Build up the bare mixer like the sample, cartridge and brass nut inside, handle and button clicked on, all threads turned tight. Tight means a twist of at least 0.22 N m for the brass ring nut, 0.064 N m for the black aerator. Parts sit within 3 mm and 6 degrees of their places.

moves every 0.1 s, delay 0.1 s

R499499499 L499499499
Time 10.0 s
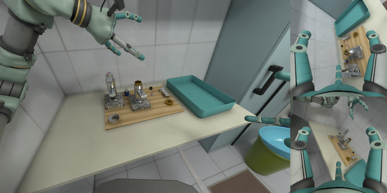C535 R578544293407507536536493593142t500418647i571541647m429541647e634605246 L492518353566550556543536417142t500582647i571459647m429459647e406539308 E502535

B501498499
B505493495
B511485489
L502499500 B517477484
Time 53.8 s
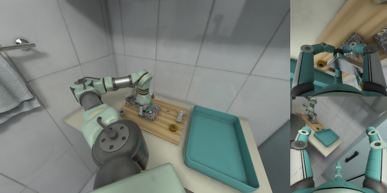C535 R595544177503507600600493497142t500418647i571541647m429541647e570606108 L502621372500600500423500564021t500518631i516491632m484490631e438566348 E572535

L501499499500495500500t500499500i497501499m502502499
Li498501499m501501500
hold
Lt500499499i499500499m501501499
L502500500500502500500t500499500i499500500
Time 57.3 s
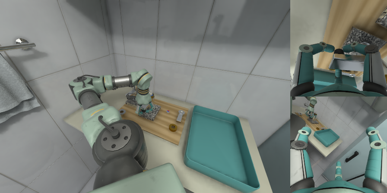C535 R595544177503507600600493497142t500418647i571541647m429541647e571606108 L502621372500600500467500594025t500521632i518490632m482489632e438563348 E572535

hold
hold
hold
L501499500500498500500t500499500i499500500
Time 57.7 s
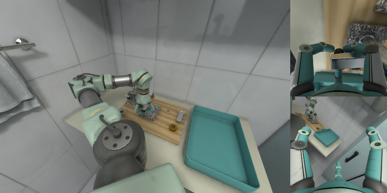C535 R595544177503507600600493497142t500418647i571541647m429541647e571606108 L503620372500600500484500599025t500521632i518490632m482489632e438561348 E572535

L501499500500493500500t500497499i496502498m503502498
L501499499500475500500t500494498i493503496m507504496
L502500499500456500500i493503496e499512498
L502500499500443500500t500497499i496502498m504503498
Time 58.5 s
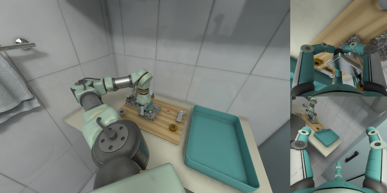C535 R595544177503507600600493497142t500418647i571541647m429541647e571606108 L503620372500600500419500558020t500518631i515492631m484490631e438567348 E572535

Lt500497498i496502498
Lm504503498
Lt500498499i497501499m503503498
L502499499500502501500t500499500i499500500m501501500
L502499499500507501500t500501500i501500500m499500500
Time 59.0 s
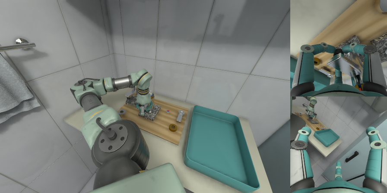C535 R595544177503507600600493497142t500418647i571541647m429541647e571606108 L502620372500600500418500557021t500518631i515491631m484490631e438567348 E572535

L502500500500524500500t500502500i501499500m499499500
L501500500500543500500
L501500499500557500500e496488498
L501499499500558500500
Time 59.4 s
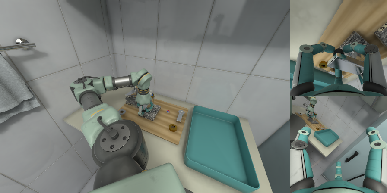C535 R595544177503507600600493497142t500418647i571541647m429541647e571606108 L502621372500600500442500581024t500520632i517490631m483489631e438565348 E572535

L502499499500541500500
hold
hold
hold
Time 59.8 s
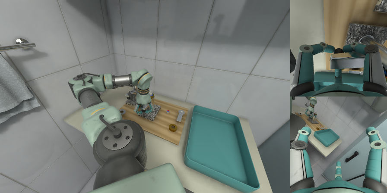C535 R595544177503507600600493497142t500418647i571541647m429541647e571606108 L502620372500600500484500599024t500520632i517490631m483489631e438561349 E572535

L502500499500498500500t500498501i500500501m501501501
L501500499500493500500t500498500i499501500m501502500
L501500499500476500500t500497499i497502499m503502499e497509497
L501499499500457500500
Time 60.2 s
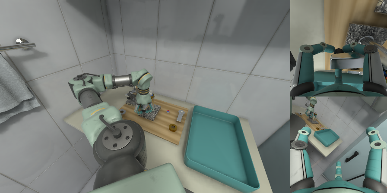C535 R595544177503507600600493497142t500418647i571541647m429541647e571606108 L503621372500600500479500598023t500519632i516490632m483490632e438561348 E572535

L501499499500443500500t500497499i497502499m503502498
L501499499500442500500t500497499i496502498m504503498e498514497
L501500499500459501500t500496499
Lm504504497
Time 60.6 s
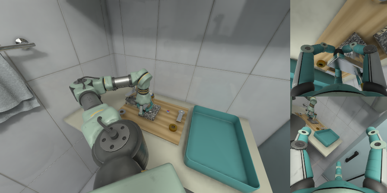C535 R595544177503507600600493497142t500418647i571541647m429541647e571606108 L502620372501600500423500564021t500518632i515491632m484490632e438565348 E572535

Lt500498499m503503498
Li498502499
L501499499500500500500t500499499i499501499m501502499
Lm501501500
L501500499500502500500t500499500i499500500m501500500
L502500499500507500500t500501500i501500500m500500499
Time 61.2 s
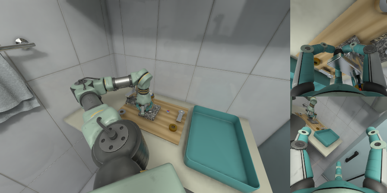C535 R595544177503507600600493497142t500418647i571541647m429541647e571606108 L502620372500600500417500556021t500518632i516491632m483490632e438567348 E572535

L502500499500524500500t500502500i502499500m498499500
L502500499500543500500e496492498
L501499500500557500500
L501499499500558500500t500501500
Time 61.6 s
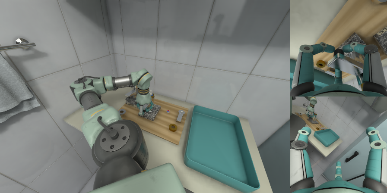C535 R595544177503507600600493497142t500418647i571541647m429541647e571606108 L502620372500600500434500576025t500520632i517490632m482489632e438565348 E572535

L502499500500541500500m501500500e496492498
Li501500500m500501500
hold
Li501500501
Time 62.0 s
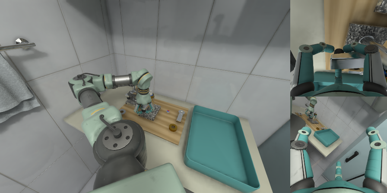C535 R595544177503507600600493497142t500418647i571541647m429541647e571606108 L503620372500600500483500599026t500521632i518490632m482489632e438561349 E572535

hold
Lt500498501i498501501m502501501
L501500499500498500500t500498500i497501499m502501499
L501500499500494500500t500495498i494503497m506503497
L501500499500476500500t500493496i492505494m509505494
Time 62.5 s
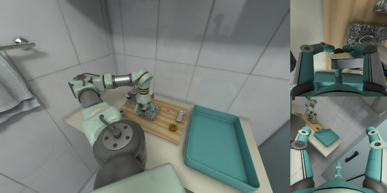C535 R595544177503507600600493497142t500418647i571541647m429541647e571605108 L503620372500600500482500598023t500520633i516490632m483490632e438561349 E572535

L501499499500457500500t500495497i494504496m507504496e498512497
L501499499500443500500t500496498i495503497m505504497
L501499499500442500500t500498499i497502498m503503498
L501499499500459501500
